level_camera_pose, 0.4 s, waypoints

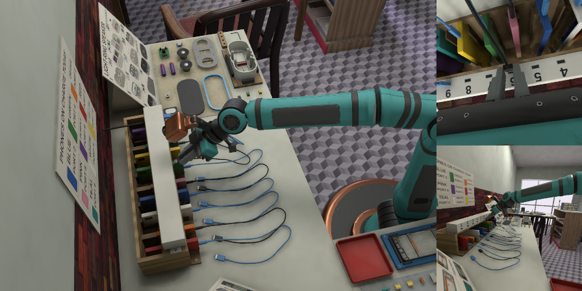R -133 969 666, -71 69 -15, 21 0 -98, 15. Camera 1964, -2 81 59, 100 3 0
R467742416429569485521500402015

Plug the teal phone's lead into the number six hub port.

R466742416429569485521500402000
